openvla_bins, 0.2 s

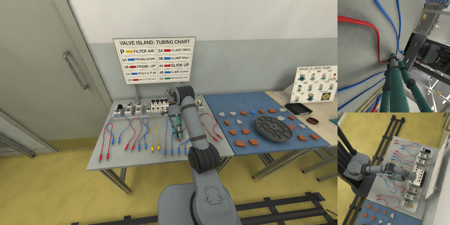R 67 153 718, 17 97 -18, 90 -23 -36, 27. Base. Head -5 44. Camera 632, 0 -72 -69

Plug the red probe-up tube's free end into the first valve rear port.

128 129 129 128 128 128 55 128 128 128 128 128
